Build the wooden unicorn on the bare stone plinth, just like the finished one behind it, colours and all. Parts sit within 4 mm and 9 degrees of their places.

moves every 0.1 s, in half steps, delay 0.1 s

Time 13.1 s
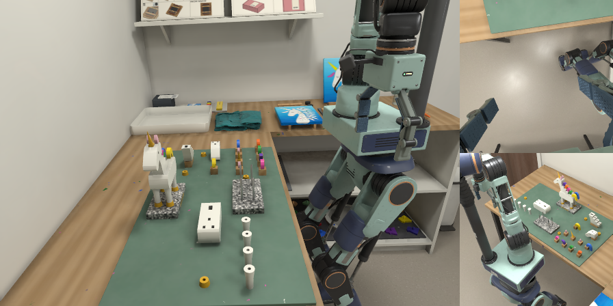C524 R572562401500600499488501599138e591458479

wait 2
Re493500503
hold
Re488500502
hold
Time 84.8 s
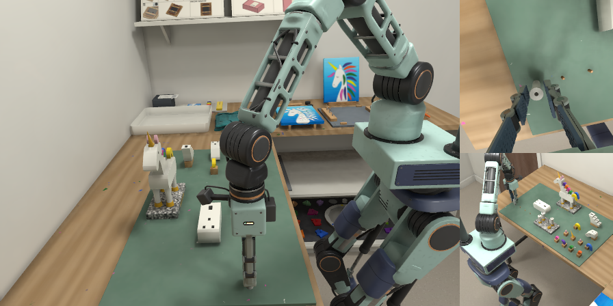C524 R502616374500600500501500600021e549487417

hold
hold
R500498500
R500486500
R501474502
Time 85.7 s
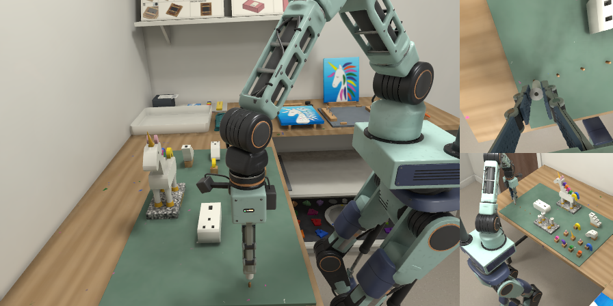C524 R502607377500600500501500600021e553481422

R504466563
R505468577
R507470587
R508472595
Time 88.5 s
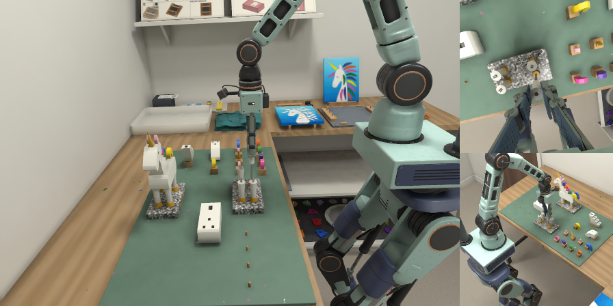C524 R510592469500600500501500600021e572461462

R500510500
R500510500
R500510500
hold
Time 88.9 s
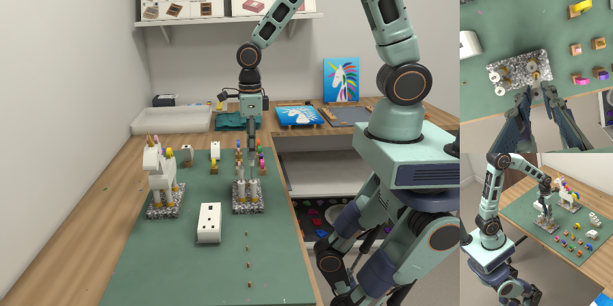C524 R510594469500600500501500600021e570461462

hold
R500500500
hold
R500504500
R500516500
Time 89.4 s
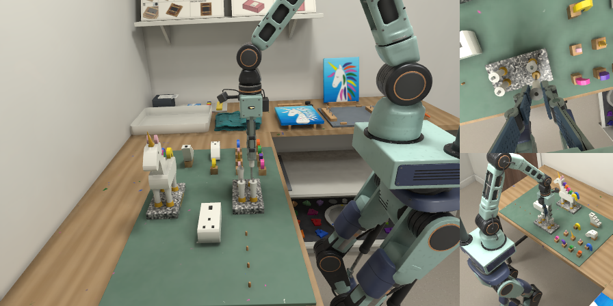C524 R510595469500600500501500600021e570461462

R500532500
R500550500
R500558500
R500550500500500500500
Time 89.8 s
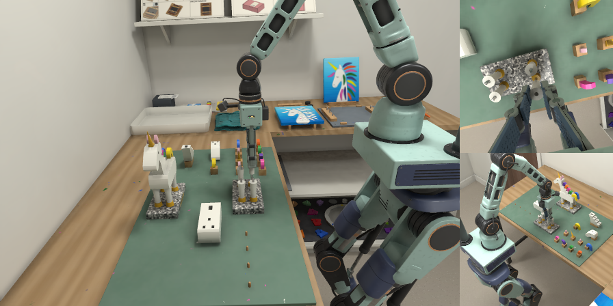C524 R510604469500600500501500600021e563465463

R500530500
R500514500
hold
hold
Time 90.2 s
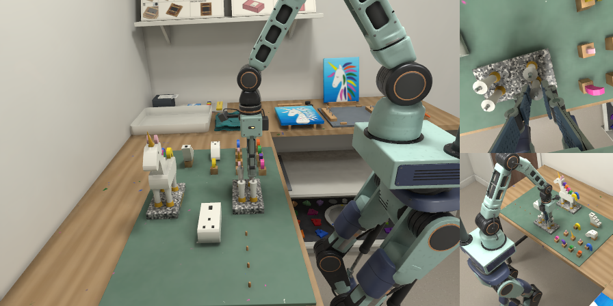C524 R510609469500600500501500600021e560467464

hold
R500500500500500500540
R500500500500500500540
R500500500500500500540
R500500500500500500538
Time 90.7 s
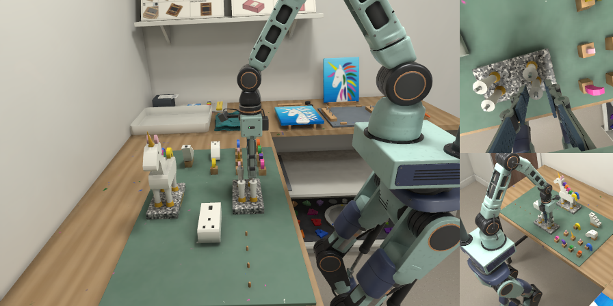C524 R510609469500600500501500600052e560467464

hold
hold
hold
hold
R500492500
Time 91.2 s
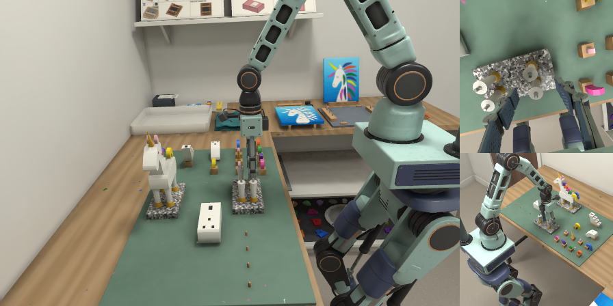C524 R510609469500600500501500600070e560467464

R499478498
R496464495500496500500
R491456488500488500500
R485456478500478500500
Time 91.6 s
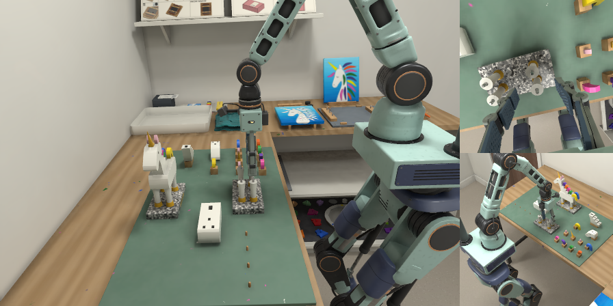C524 R508600468500600500495500600070e564464463

R479464465500468500500
R471476457500458500500
R467486451499452498500
R465494447499448498500
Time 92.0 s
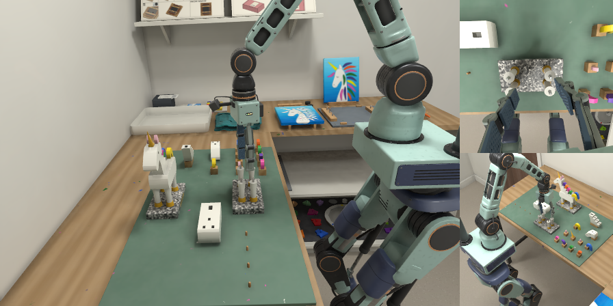C524 R502596458500600500464500593070e565464461

R465500445500446500500
R465504445499448503500
R465506445498448501500
R465508445500446500500
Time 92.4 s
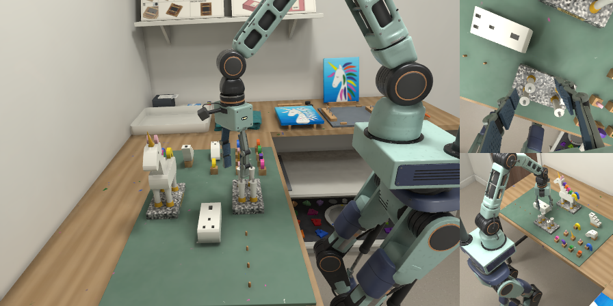C524 R494596446500600500430500571070e559467460

R465508445500446500500
R465508447500448500500e466524500
R465510445498448501500
R465514445498448501500
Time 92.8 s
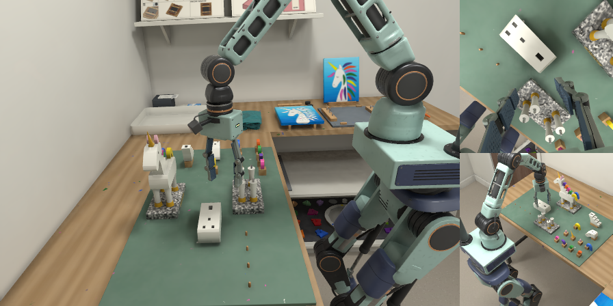C524 R487598434501600500408500539070e551473459

R465516445499448503500
R465520447499450503500
R471524457500458500500
R480528469500470500500
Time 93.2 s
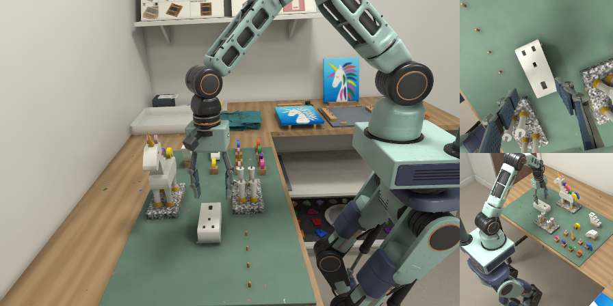C524 R480603424500600500400500505070e543480456

R490528485499486503500
R496520495499496503500
hold
hold
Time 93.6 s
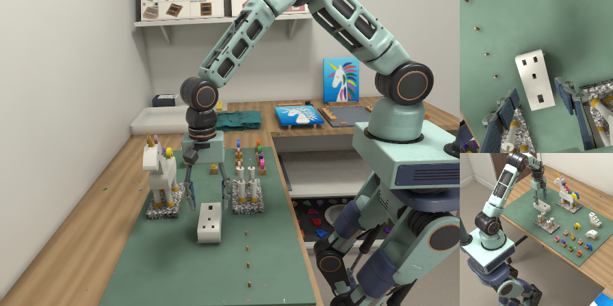C524 R479606423499600500400499501070e540483455

hold
hold
hold
R500518500
R500536500
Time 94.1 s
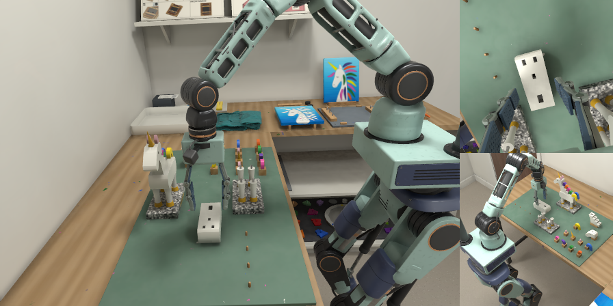C524 R479609423499600500400499501070e540484455

R500548500
R500546500
R500536500
R500522500
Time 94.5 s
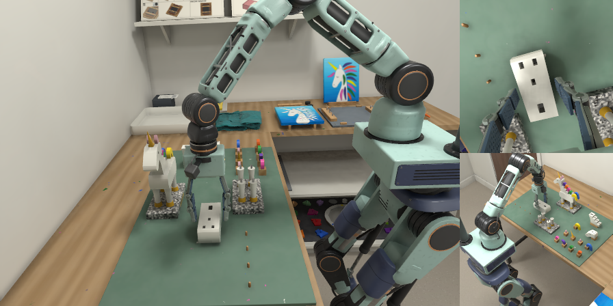C524 R479618423500600500400500501070e536488454

R500510500
R500504500
hold
hold
R500500500500500500477
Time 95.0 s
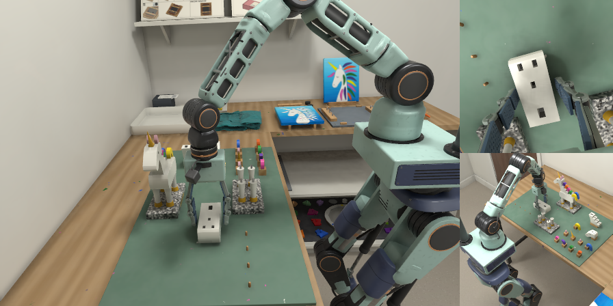C524 R479619423499600500400499501070e535489454

hold
hold
hold
hold
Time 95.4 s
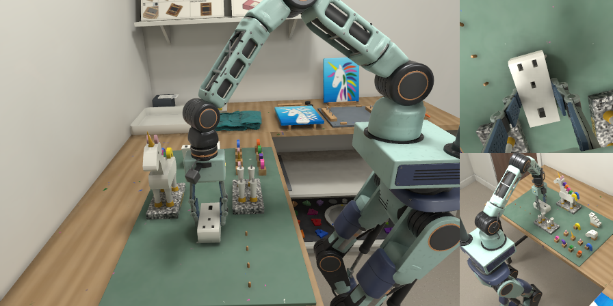C524 R479619423499600500400499501053e535489454

hold
R501498502500500500493
R501486502500500500504
R501470502500502500500
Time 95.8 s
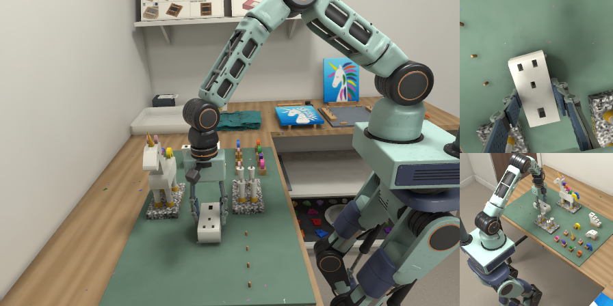C524 R479618423499600500400499501053e536489454

R503450501500508500500
R504436505500518500500
R509434512500530500500
R513442517499538498500
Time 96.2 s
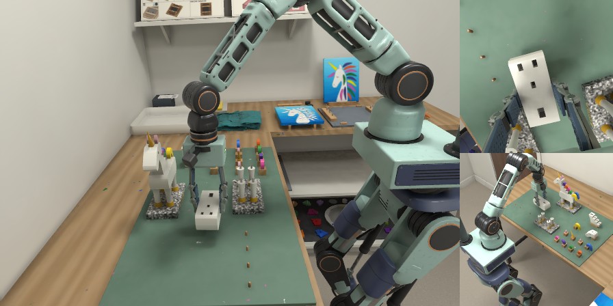C524 R480605424499600500401499515053e542481455

R514448520499550498500
R517452523500560500500
R520460525500564500500
R519468527502564499500
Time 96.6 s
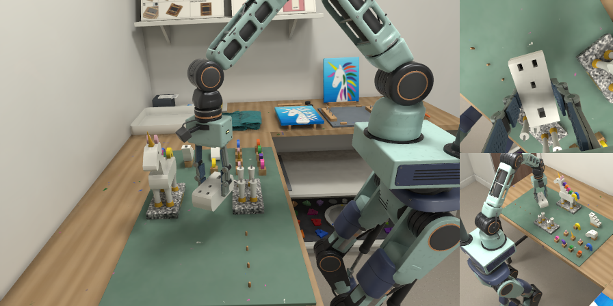C524 R484595429499600499416499554053e550474455

R519474527501566497500
R518478525499564498500
R521482526500566500500
R521484526500564500500
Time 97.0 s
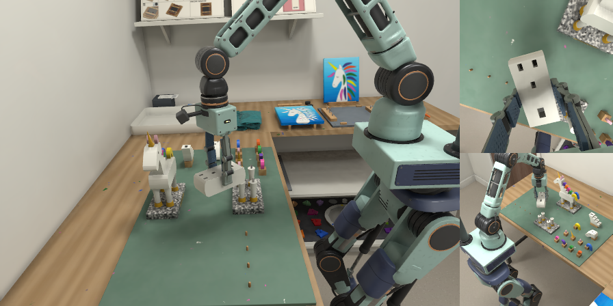C524 R488591435500600499452500587053e556469454

R520486525502564499500
R517488528502566499500
R518490525500566500500
R519490527500566500500
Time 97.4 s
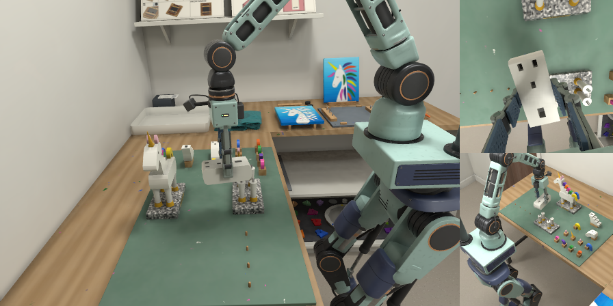C524 R492588441500600500505500600053e561466453

R521492526500566500500
R520492525500566500500
R519492527500564500500
R519494527499564498500
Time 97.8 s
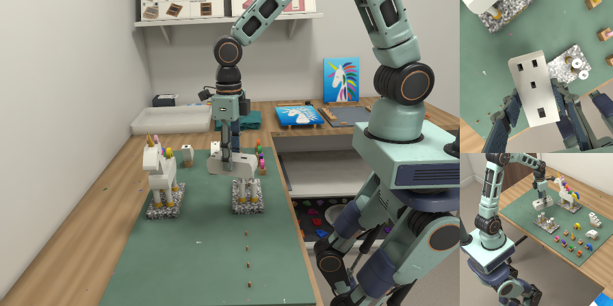C524 R497587447499600499552501586053e566463452

R518496525499564498500
R520496525502566499500
R521496526502566499500
R521498526500564500500
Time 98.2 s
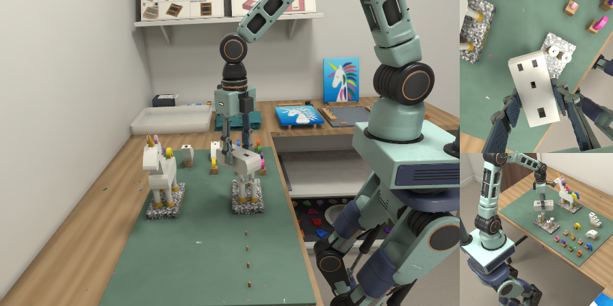C524 R501586452500600499586500551053e569462451

R519504527500564500500
R518508525500564500500
R517516522500560500500
R514522520502548499500
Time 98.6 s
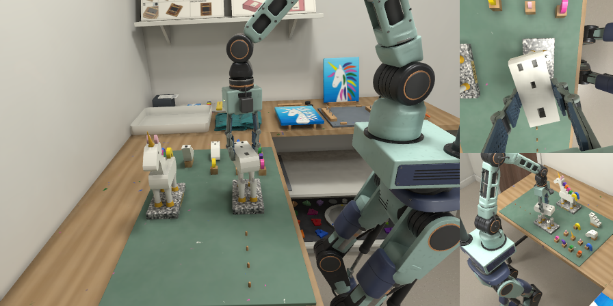C524 R505589458499600499600501508053e570461451

R509526512502528499500
R503524503500510500500
R501514502
R501504502500500500500
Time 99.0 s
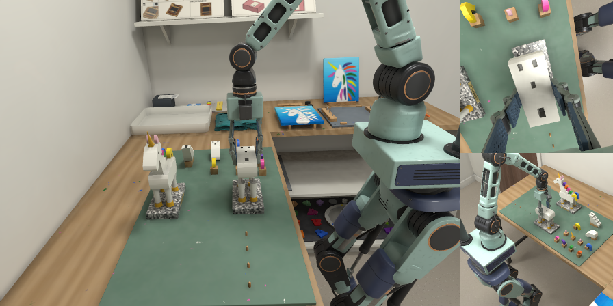C524 R505593459500600499600500499053e568462450

R500498500
hold
hold
R500502500
R500506500498502501500
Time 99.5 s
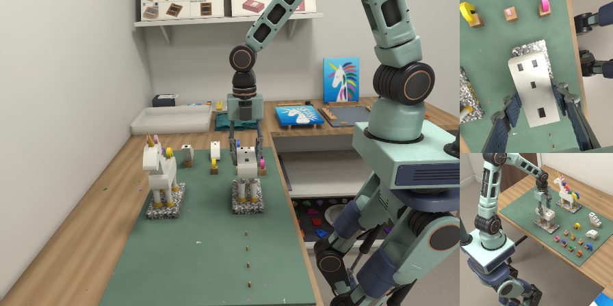C524 R505594459500600500600500499053e568462450

R500508500
R500508500
R500508500
R500508500
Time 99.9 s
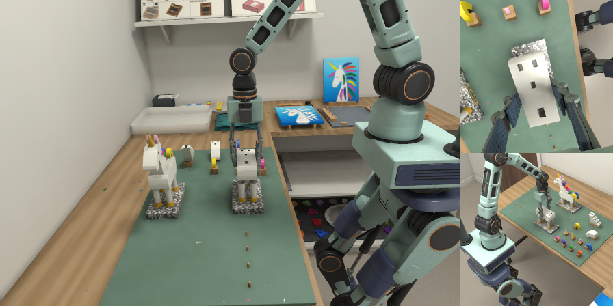C524 R505596459499600499600501498053e566463451

R500508500
R500508500
R500508500
R500506500
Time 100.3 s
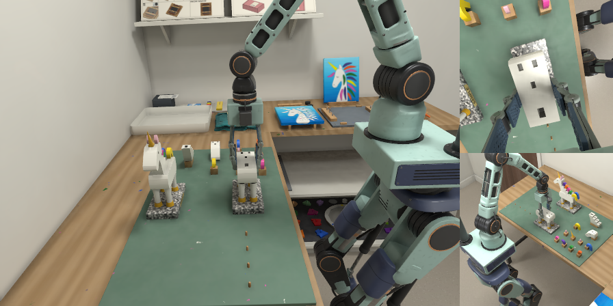C524 R505598459499600499600501498053e565464450

R500504500
hold
hold
R500500500500500500510
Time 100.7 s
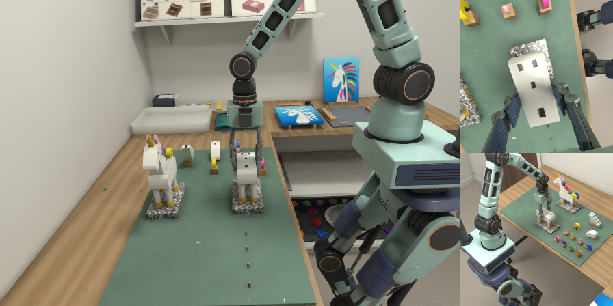C524 R505598459499600499600501498053e564464450

hold
hold
hold
R500494500
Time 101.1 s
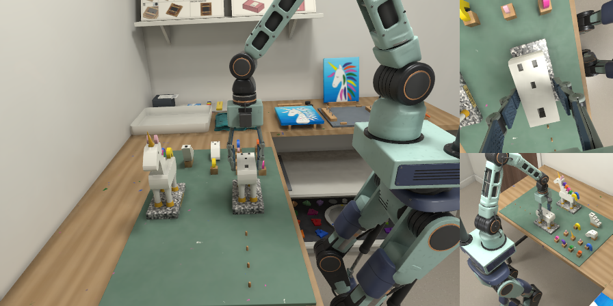C524 R505598459499600499600501498063e564464450

R500480500
R497466503
R495458508
R488458515
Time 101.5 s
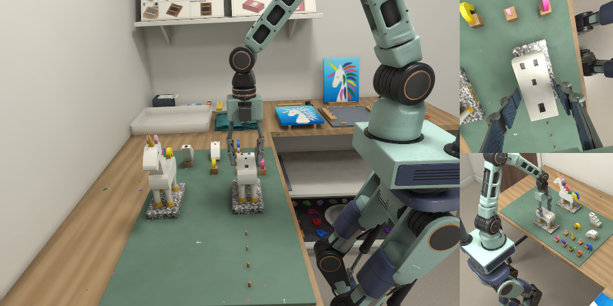C524 R504591460499600499600501498063e568462451

R481464524
R471470532
R466476540
R461484549
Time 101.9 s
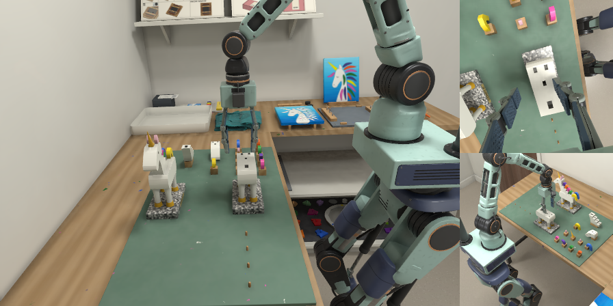C524 R499585466499600499600501498063e568462453

R456490555
R451496559
R445502563
R442508568
